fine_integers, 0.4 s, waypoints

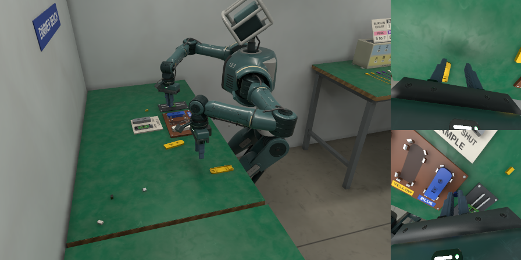R 447 -55 870, 1 -1 -100, 92 -38 1, 11. L 274 450 891, 0 0 -100, 28 -96 0, 44. Base. Camera 247 1426 1560, 4 -86 -50, -100 -3 -2
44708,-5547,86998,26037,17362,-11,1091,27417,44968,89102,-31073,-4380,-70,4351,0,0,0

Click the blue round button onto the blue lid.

42835,-1448,85283,24672,19272,-34,833,27410,44886,89051,-31080,-4380,-71,4351,-4,1,-2
